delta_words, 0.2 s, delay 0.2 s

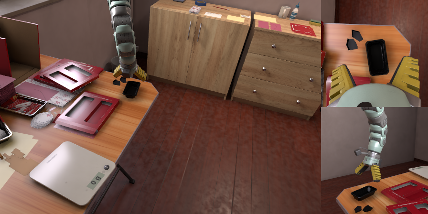R -91 562 901, 4 92 40, 99 0 -11, 87. Camera 1403, 5 63 78, 100 -9 0

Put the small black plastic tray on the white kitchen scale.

R right 6 down 31 away 7 tipaway 0 close 7
